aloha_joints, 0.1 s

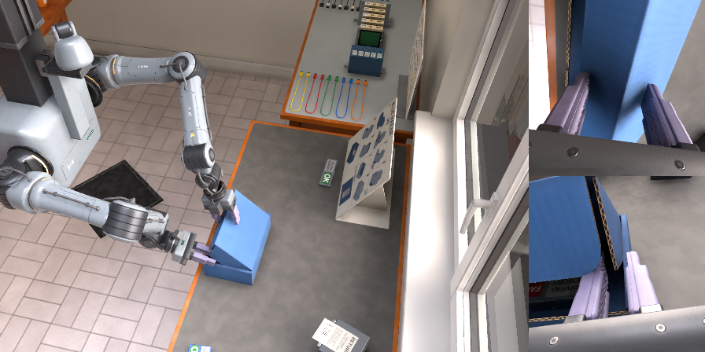R joints 94 11 -145 112 -39 -83 3, 526 -117 849, 94 3 -34, 3 -100 -1, 22. L joints 106 4 -120 86 -60 4 83, 546 2 910, 24 0 -97, 97 -1 24, 56. Torso joints 383. Base. Camera 906 -1010 2310, -15 65 -74, 97 23 0
[1.846, 0.064, -2.092, 1.501, -1.053, 0.071, 1.441, 0.59, 1.642, 0.185, -2.525, 1.947, -0.680, -1.453, 0.045, 0.24, 0.383, 0.000, 0.000, 0.000]

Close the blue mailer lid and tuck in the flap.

[1.842, 0.062, -2.095, 1.495, -1.051, 0.070, 1.440, 0.57, 1.784, 0.301, -2.561, 2.103, -0.470, -1.249, -0.134, 0.24, 0.384, 0.000, 0.000, 0.000]
